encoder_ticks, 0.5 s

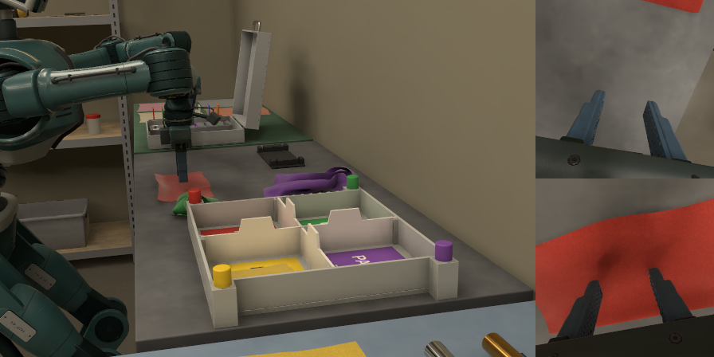R joints 97 15 -102 105 95 -78 88, 379 8 32, 0 1 -100, 1 -100 -1, 53. L joints 99 60 -88 116 99 -97 -33, 398 248 120, -1 0 -100, -100 0 1, 44. Torso joints 307. Base. Camera 310 -1491 401, 18 95 -25, 98 -19 -4
3156,2216,890,3239,3125,1162,3052,53,3177,2726,1042,3369,3173,943,1672,44,307,0,0,2048

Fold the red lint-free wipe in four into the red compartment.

3137,2212,876,3236,3101,1178,3057,53,3177,2726,1042,3368,3173,943,1672,44,307,0,0,2048
